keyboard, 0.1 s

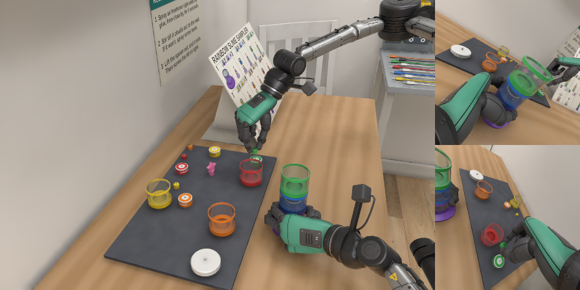R 72 471 740, 0 100 0, -90 0 -44, 3, tips 15 33 125, 16 58 126, 6 44 67, -10 41 59, -21 41 53. L 133 520 563, -2 36 93, 100 -1 3, 39, tips 15 -16 124, 24 -68 125, 6 -73 125, -10 -44 55, -22 -42 51. Base. Camera 558, -2 53 85, 100 4 0

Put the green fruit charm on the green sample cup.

R> d2 f6 w8 x3 L> x15
